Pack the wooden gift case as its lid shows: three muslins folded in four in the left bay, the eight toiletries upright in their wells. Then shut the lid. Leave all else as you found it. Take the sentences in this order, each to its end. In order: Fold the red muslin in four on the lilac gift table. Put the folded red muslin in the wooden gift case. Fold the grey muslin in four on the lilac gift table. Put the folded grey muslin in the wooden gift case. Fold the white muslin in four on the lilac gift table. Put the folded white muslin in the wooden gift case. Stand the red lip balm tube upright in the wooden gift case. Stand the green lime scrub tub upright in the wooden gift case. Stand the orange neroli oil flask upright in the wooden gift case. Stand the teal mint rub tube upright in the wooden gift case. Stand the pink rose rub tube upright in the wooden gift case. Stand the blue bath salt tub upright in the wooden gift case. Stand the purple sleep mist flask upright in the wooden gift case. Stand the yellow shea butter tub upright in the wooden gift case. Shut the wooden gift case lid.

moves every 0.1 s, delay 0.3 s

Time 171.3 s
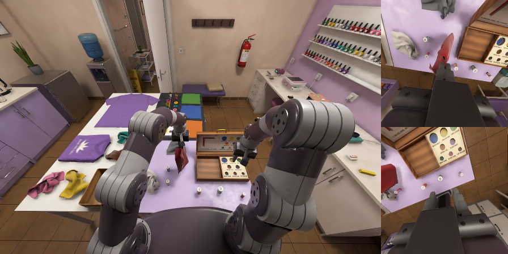C545 R562651337502600505597500476042e551540292 L484664370500600499600500500003e468566316

R499518498e500520499 L499517498e500520500
R499518498e500520499 L499517499e500520500
R499515499e499519498 L499516499e500519499
R499509499e499514496 L499510499e499514498
hold
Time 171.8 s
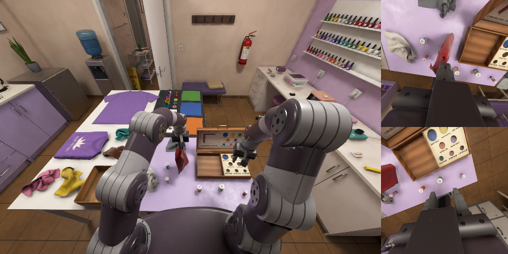C545 R562651337502600505597500476042e551540292 L484664370500600500600500500003e468566316

hold
R500499499
hold
L500499499
B500497500
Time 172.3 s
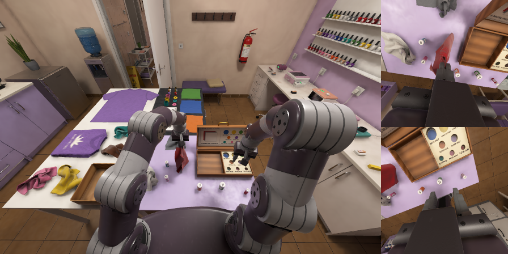C545 R562650337502600505597500476042e551539291 L484662370500600499600500500003e468565315

B500488500
B501473500
B501459500
B501451500
B501450500
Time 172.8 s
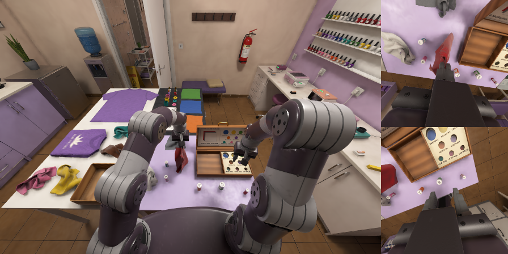C545 R563649337502600505597499476042e556539291 L485662370501600499600499500003e472565316

B501454500
B501465500
B501480500
hold
hold
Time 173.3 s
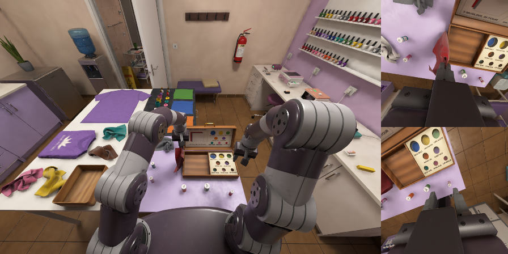C545 R561650337501600505597500476042e550539291 L483662370499600499600501500003e467565315

hold
hold
hold
hold
hold
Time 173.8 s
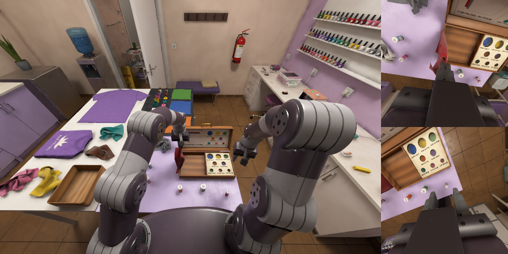C545 R563649337502600505597500476042e552539291 L485662370500600499600500500003e469565315

hold
hold
hold
hold
hold
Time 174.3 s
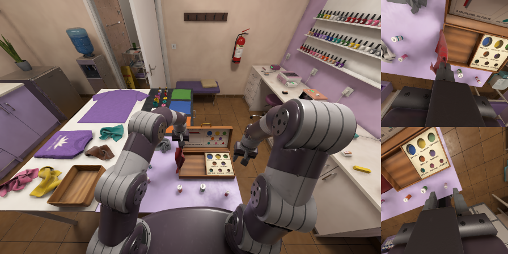C545 R562650337502600505597500476042e551539291 L484662370500600499600500500003e468565315

hold
L502499499
L505499499
L509500499
L513500498
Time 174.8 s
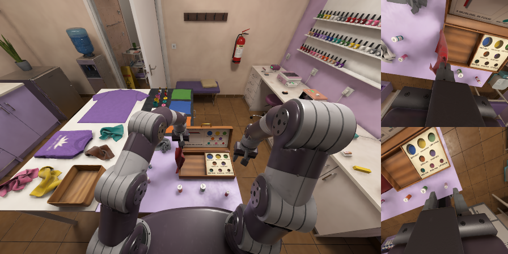C545 R562650337501600505597500476042e551539291 L485662370500600499600500500003e468565315

L514500498
L514501498
L514502499
L514502499501501500500
L514502498
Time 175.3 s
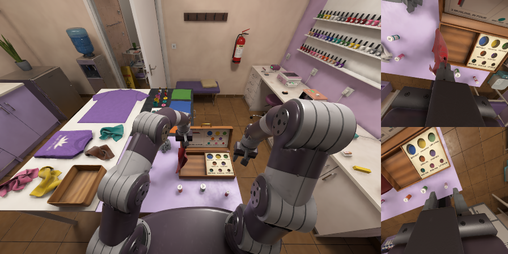C545 R562650337502600505597500476042e551539291 L491663370500600499600500500003e472567315

L514502499
L513503499
L513505499
L513507499
L512508499
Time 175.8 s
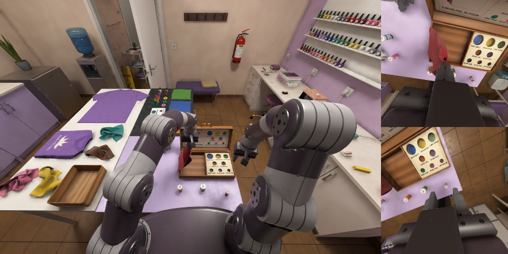C545 R562650337502600505597500476042e551539291 L499664370500600500600500499003e477570316

L511509499
L512509499
L511510498
L510509499
L510510499
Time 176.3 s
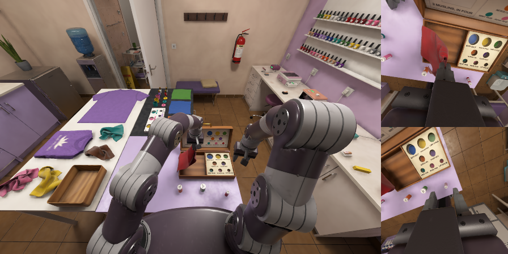C545 R562650337502600505597500476042e551539291 L507670370500600500600500499003e481575317

L510510499
L509511498
L508511498
L507511499
L506511499
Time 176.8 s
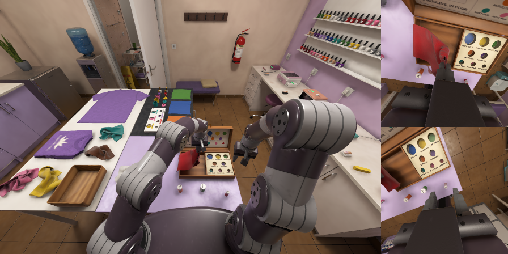C545 R562650337501600505597500476042e551539291 L513676369500600500600500499003e485581318

L505508499
L503505499
hold
L499500499
hold
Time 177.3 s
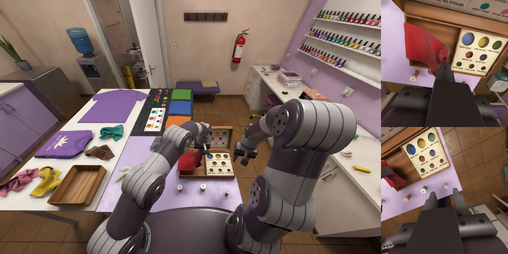C545 R562650337501600505597500476042e551539291 L517681369500600500600500499003e487586319

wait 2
L500500498
L501502498
L502505497
L504507497
L505509497
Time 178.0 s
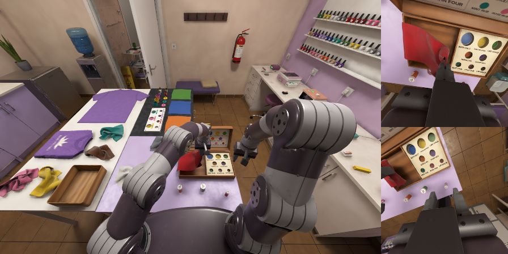C545 R562650337501600505597500476042e551539291 L517682369500600500600500499003e488586319

L506509497
L506509497
L506508497
L505509497
L505508498
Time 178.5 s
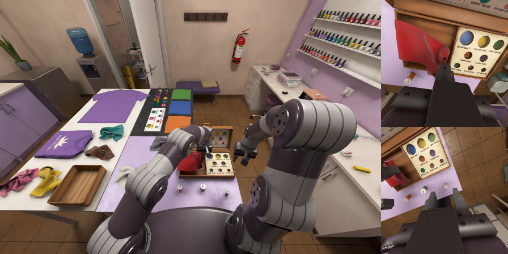C545 R562650337501600505597500476042e551539291 L521688368500600500600500499003e490591320

L506508497500500499500
L507508497
L507508497
L506508497
L506508498
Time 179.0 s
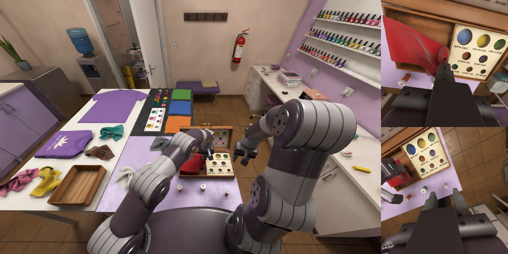C545 R562650337501600505597500476042e551539291 L524692367500600500600500499003e492595320

L506508498
L506508497
L506507498
L505505498
L503502499
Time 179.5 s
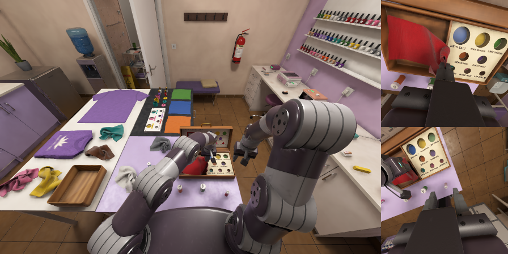C545 R562650337501600505597500476042e551539291 L528698366500600500600500500003e495601320

L501500499
hold
hold
hold
L498498499
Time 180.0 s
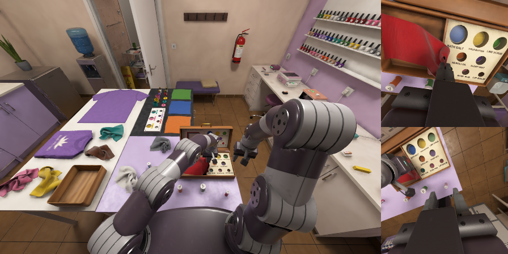C545 R562650337501600505597500476042e551539291 L530699366501600500600499499003e496603319

L498496500
L497492501
L497489502
L497488503500500501500
L497488503
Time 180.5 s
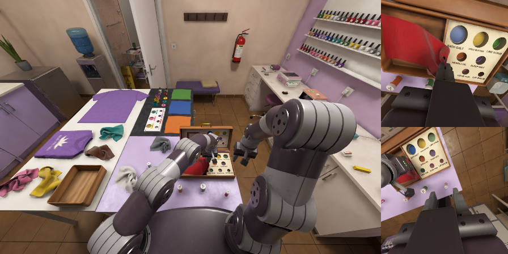C545 R562650337501600505597500476042e551539291 L529697367501600500600499500003e495602319

L497488503
L496488502
L496489502
L497489503
L498491502
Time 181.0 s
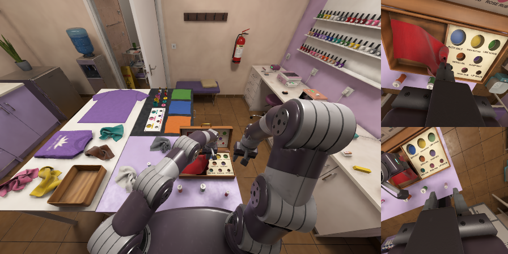C545 R562650337501600505597500476042e551539291 L528691369500600500600500500003e494599320

L498494501
hold
hold
hold
L502498498501499499500
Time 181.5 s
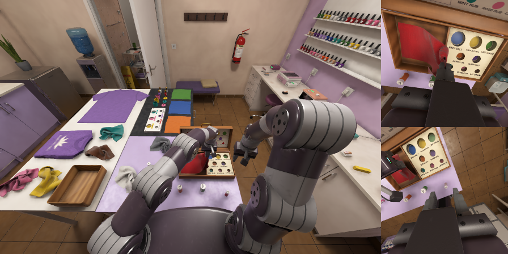C545 R562650337501600505597500476042e551539291 L527688370500600500600500499003e493597320

L505497498502499498500
L508497499503500497500
L508497499504500496500
L502499498
L495500499500500500500
L489501499499500501500
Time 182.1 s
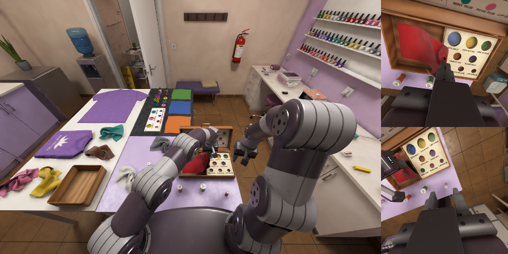C545 R562650337501600505597500476042e551539291 L530688370504600504600496500003e494595319

L485502499498500501500
L483503500498500502500
L482504499498500502500
L483504498498500502500
L483503498499500502500
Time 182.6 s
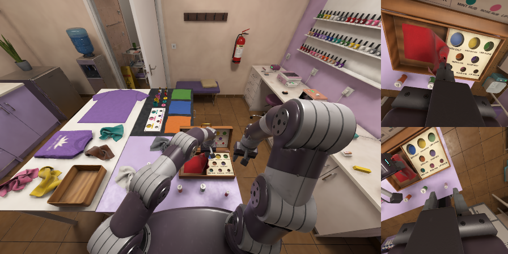C545 R562650337501600505597500476042e551539291 L525689370502600502600498500003e492594320

L485503498
L486503498
L486504497
L487504497
L487504497
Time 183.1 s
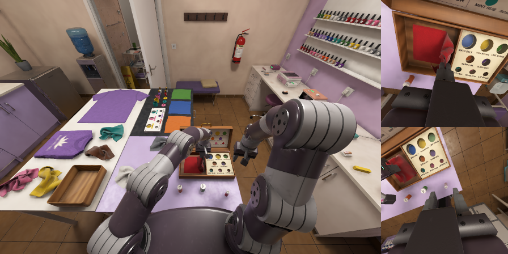C545 R562650337501600505597500476042e551539291 L517691370500600500600500500003e488593321

L487505497
L487505497
L488505497
L488505497
L488505496
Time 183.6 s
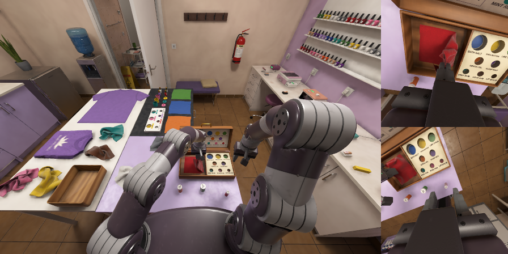C545 R562650337501600505597500476042e551539291 L510695369500600500600500500003e485592322

L488506496
L488507496
L489506497
L490505497
L492504497
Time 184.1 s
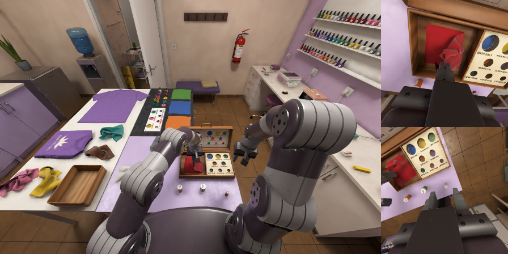C545 R562650337501600505597500476042e551539291 L504699367500600500600500500003e483592323

L494503497
hold
hold
hold
hold
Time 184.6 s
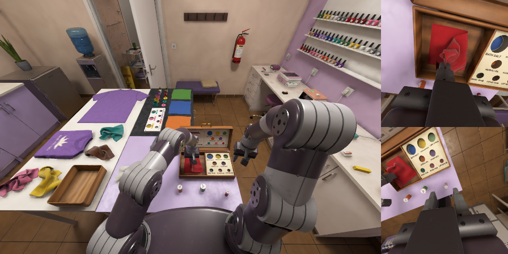C545 R562650337501600505597500476042e551539291 L501701366500600500600500500003e481592323

hold
L498500498
L496501496
L493503493
L491505490
L491506490499501500500
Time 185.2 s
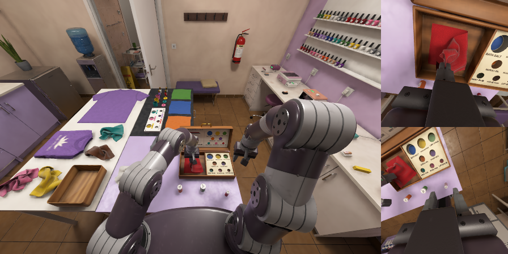C545 R562650337501600505597500476042e551539291 L500701366500600501600500500003e481592323

L492506491
L493507492
L493508493
L493510493
L493510494
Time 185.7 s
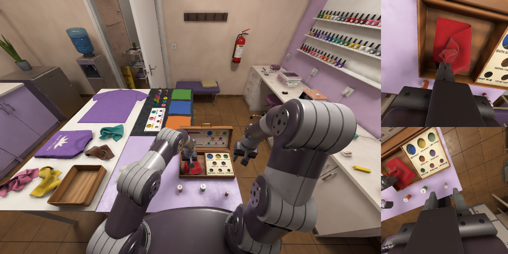C545 R562650337501600505597500476042e551539291 L496705362500600500600500499003e479592323

L494511495
L495511496
L496508497
L498505498
hold
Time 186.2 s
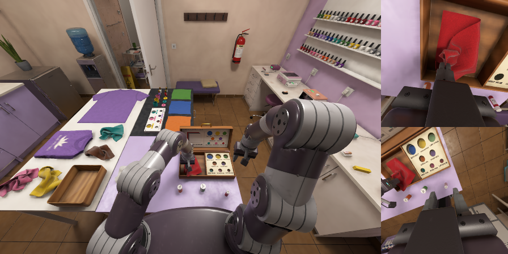C545 R562650337501600505597500476042e551539291 L493711359500600499600500499003e479595324

hold
hold
L499499499
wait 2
L500500501
L500500502
L501501505
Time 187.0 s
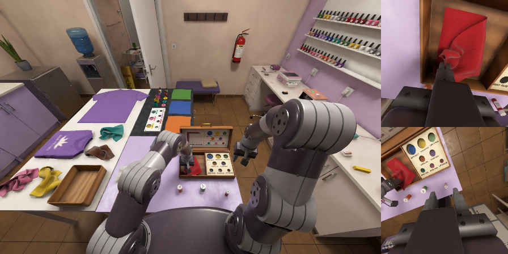C545 R562650337501600505597500476042e551539291 L493713359500600500600500499003e478597324

L501503508
L501504509
L502503510501500499500
L501503510
L501503509
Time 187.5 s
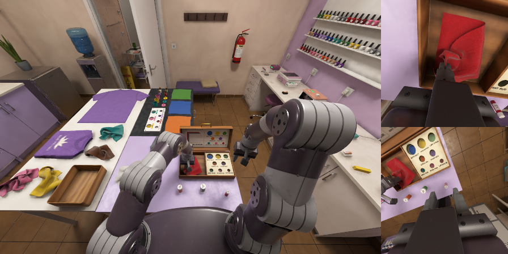C545 R562650337501600505597500476042e551539291 L493714362500600499600500499003e478600326

L502502510
L501503510
L501502510
L501501510501500500500
L500501507
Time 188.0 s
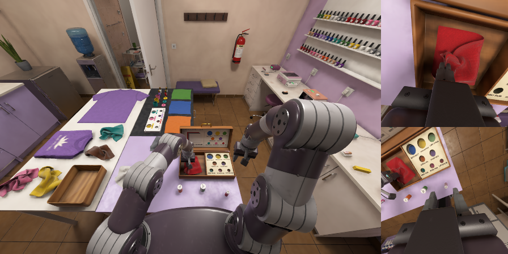C545 R562650337501600505597500476042e551539291 L494716368500600500600500499003e478605327

L500501504
hold
L500499500
hold
hold
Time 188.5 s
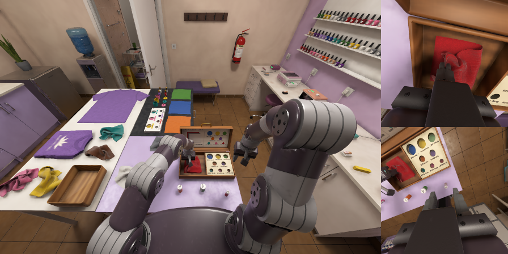C545 R562650337501600505597500476042e551539291 L495717372500600500600500499003e478608328

L500497499
L501493499
L502489499
L504486498
L505484498
L506483499
L507484498
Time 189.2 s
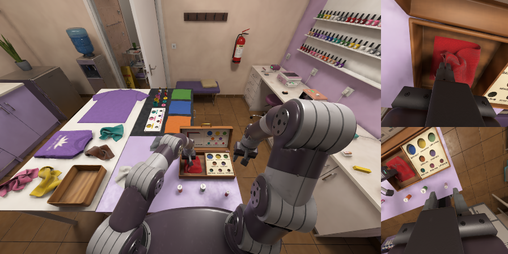C545 R562650337501600505597500476042e551539291 L496713372500600501600500499003e479605327

L508484498
L508485499
L508485499
L508486498
L509486498
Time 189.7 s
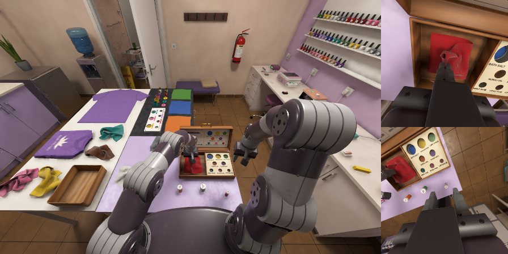C545 R562650337501600505597500476042e551539291 L500705372500600501600500499003e481598326

L510485498
L510485499
L511485499
L512486498
L512487498
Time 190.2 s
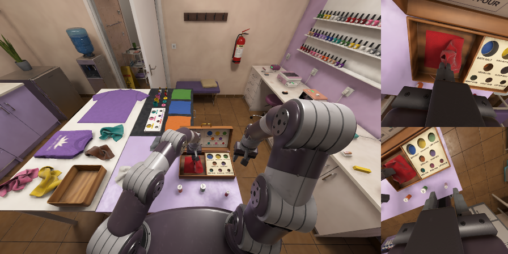C545 R562650337501600505597500476042e551539291 L506697371500600501600500499003e483594324

L512489498
L513492499
L514495499
L516498499
L518500499500500500500
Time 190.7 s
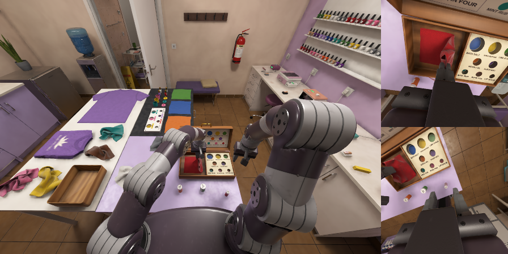C545 R562650337501600505597500476042e551539291 L513691371500600500600500499003e487592322

L518503498
L517505499
L511507499
L504508499
L499512499
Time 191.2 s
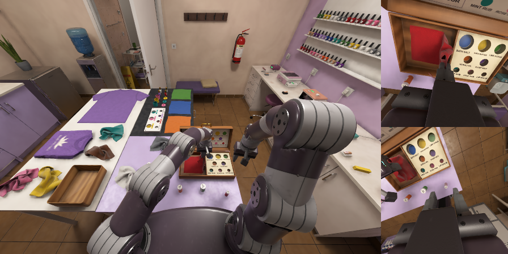C545 R562650337501600505597500476042e551539291 L523692371500600500600500499003e492598321

L496516499
L493514499
L491510499
L488506499
L485505500
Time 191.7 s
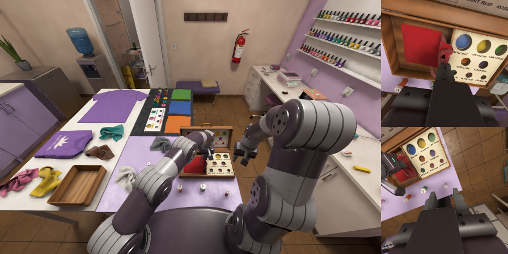C545 R562650337501600505597500476042e551539291 L523700371500600500600500499003e492604322

L483504499
L482502499
L484501499
L489500499
hold
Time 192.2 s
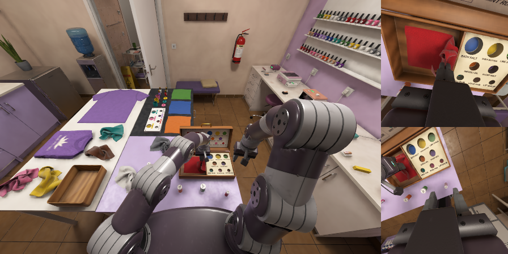C545 R562650337501600505597500476042e551539291 L517703371500600500600500499003e488602323

hold
L499499499
hold
hold
L498500499
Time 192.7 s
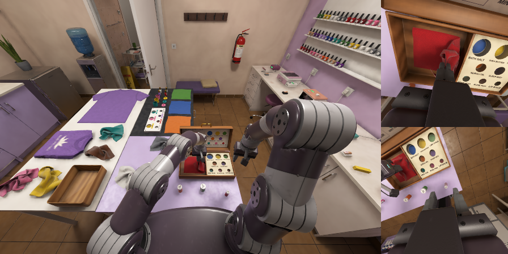C545 R562650337501600505597500476042e551539291 L513703371500600500600500499003e487601324

L496501500
L493503500
L490504500
L489505500
L489506500
L489506500
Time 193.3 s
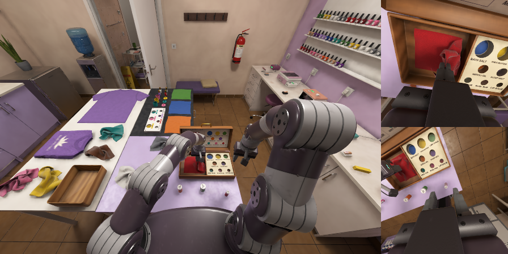C545 R562650337501600505597500476042e551539291 L510705372500600500600500500003e486602324

L488506499
L488506499
L489505500
L489505499500499498500
L490506499500499496500
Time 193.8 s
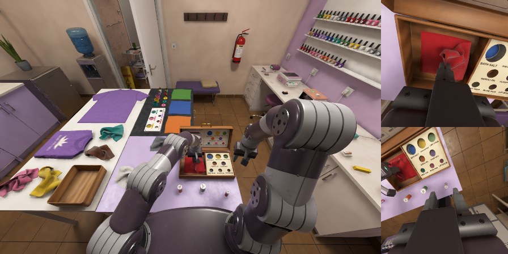C545 R562650337501600505597500476042e551539291 L504709372500600500600500499003e483603326

L490506500500500495500
L489506499500500495500
L490505499500500494500
L490505499500500494500
L490505499500500495500
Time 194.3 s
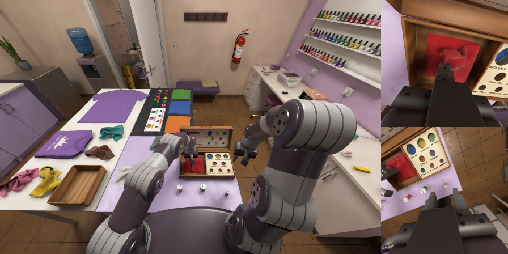C545 R562650337501600505597500476042e551539291 L499712372507600500600493500003e478604328

L490504499500500495500
L493503499500500496500
L495502499
L497501499500500499500
hold
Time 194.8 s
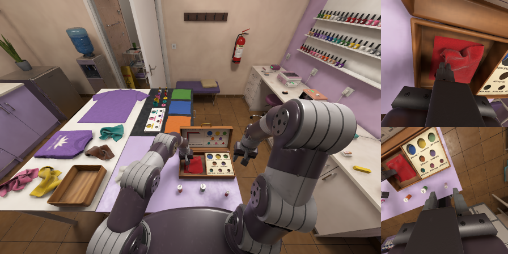C545 R562650337501600505597500476042e551539291 L494715372517599500599483500003e472605329

hold
L499500499501500498500
L499502498501500496500
L498503498500500494500
L498504498500501491510
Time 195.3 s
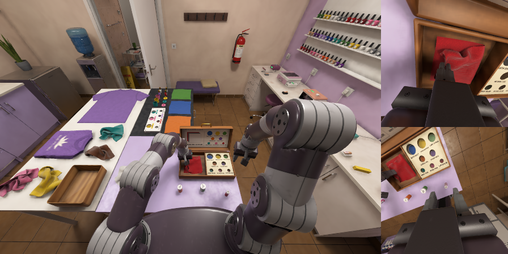C545 R562650337501600505597500476042e551539291 L494716372518598500598482500003e471606329

L499504498500501491504
L500501499500500493506
L500500498500500496500
L500499499501500498508
hold
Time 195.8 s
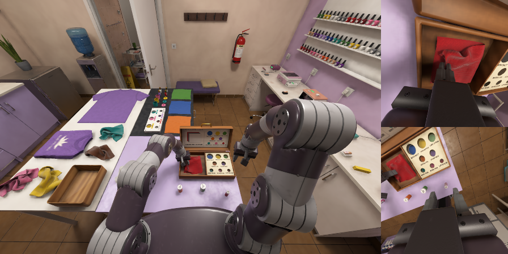C545 R562650337502600505597500476042e551539291 L494718371531595500595469499011e467608330

L499499499500500500504
hold
L498497499
L496493499
L493489498
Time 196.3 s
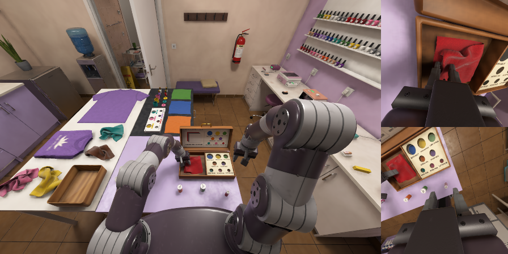C545 R562650337501600505597500476042e551539291 L494718372533595500595467499023e466608330

L492484498
L491481500500500500503
L491480500500500502500
L491480499500500504505
L492477499500500505500
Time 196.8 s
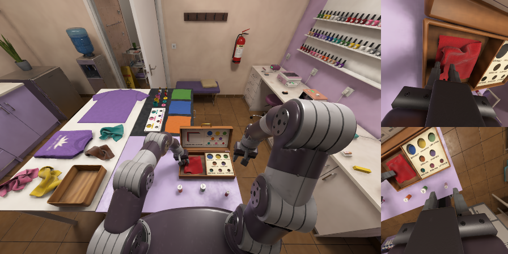C545 R562650337501600505597500476042e551539291 L490711372533595500595467499024e464602329

L492473499500500507503
L493471499499500507500
L494471499499500507500
L495477499500500505500
L496485499500500503500
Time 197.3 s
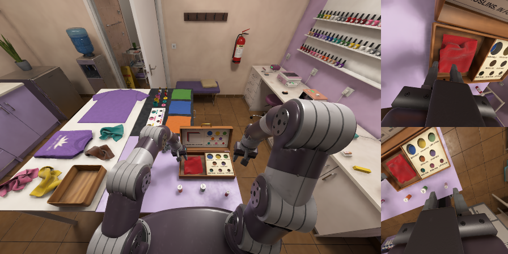C545 R562650337502600505597500476042e551539291 L486698371523597500597477499032e464589327

L498492499
hold
hold
hold
B501504497
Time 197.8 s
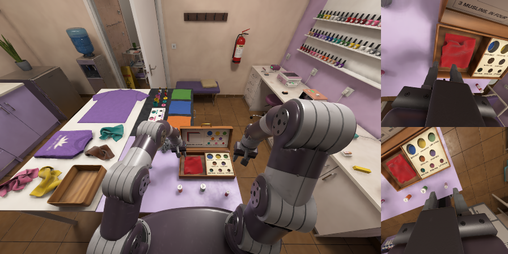C545 R562650337502600505597500476042e551539291 L484691371518598500598482500032e465584325

B504515487
B509530475
L495500500 B513542465
B514548461
L497500500500500500500 B514548461
B512542466
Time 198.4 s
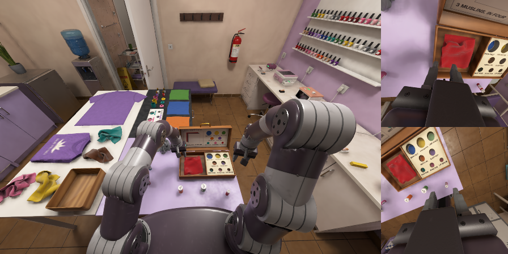C545 R561650337501600505597500476042e546539291 L483691372517599500599483500032e460584327

B509530475
B504514488
hold
hold
hold
